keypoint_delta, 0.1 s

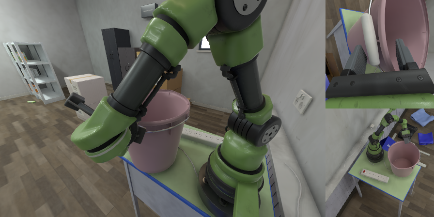R -94 188 261, -13 53 84, 35 -76 54, 59. Camera 1186, 0 46 89, 100 0 0

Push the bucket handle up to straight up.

R500491501500500500500500500
